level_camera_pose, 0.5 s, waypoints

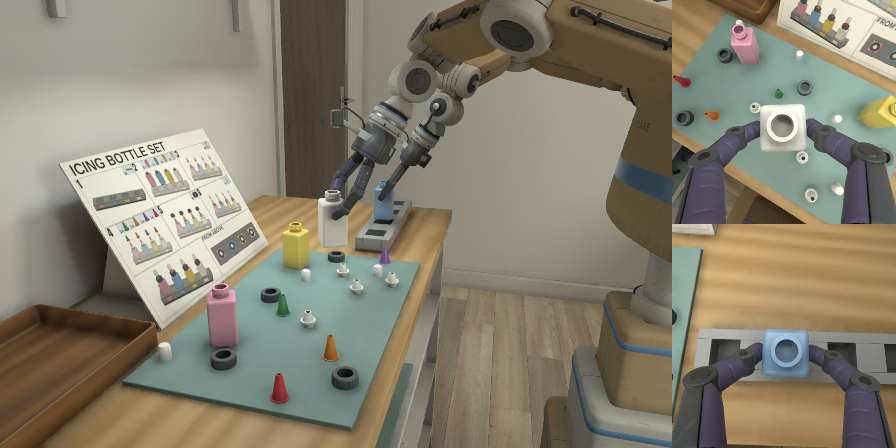R 117 316 1235, -52 84 15, 28 0 96, 36, tips 0 -25 145, 0 27 146. L -3 241 845, -53 84 -13, -25 0 97, 36, tips 0 26 145, 0 -27 146. Base. Camera 425, 0 30 95, 100 0 0
R529579559448584515528500596036t500500500i500500500 L499560461447584487475500597036t500500500i500500500 B500500500

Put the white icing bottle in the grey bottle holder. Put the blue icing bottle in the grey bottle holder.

R529580559447584515528500596021t500517494i500475492 L499560461447584487475500597021t500483494i500526491
